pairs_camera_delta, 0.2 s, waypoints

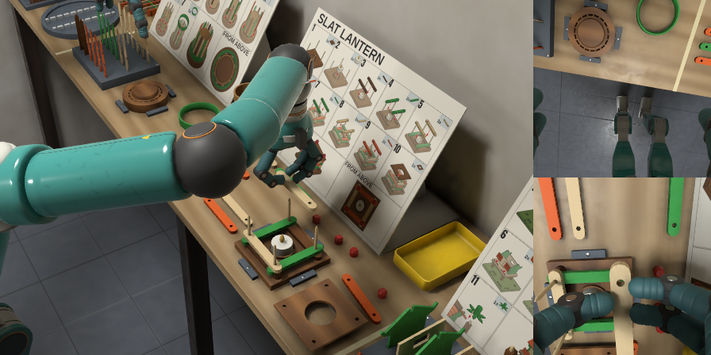R 36 6 1311, 0 77 64, 85 -34 41, 10, tips 0 -14 129, 12 13 131, -12 13 131. L -282 -317 1462, 0 77 64, 63 49 -60, 126, tips 0 75 145, 12 -74 147, -12 -74 147. Base. Camera 953, 0 -77 -64

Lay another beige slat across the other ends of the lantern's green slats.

R: position x=+27 y=+14 z=-11 rotation rx=-0.5 ry=+0.5 rz=+0.0 grip=-10 thumb thumb_x=+0 thumb_y=+3 thumb_z=-2 index index_x=+0 index_y=-2 index_z=-1 middle middle_x=+0 middle_y=-1 middle_z=+0 | L: position x=+0 y=+0 z=+0 | base forward=+0 left=+0 turn_left=+0.0
